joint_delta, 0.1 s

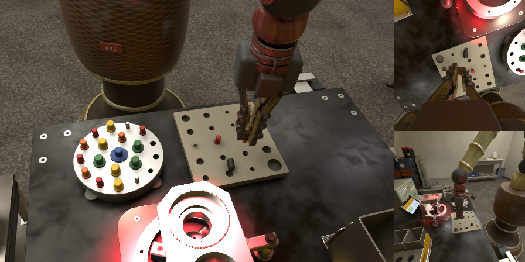R joints -36 23 34 84 0 38 32, 512 356 88, 1 1 -100, 8 -100 0, 8. Torso joints 143. Base. Camera 920 265 547, -65 0 -76, -10 99 8

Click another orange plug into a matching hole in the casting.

R537469508532500493496492 B500500500
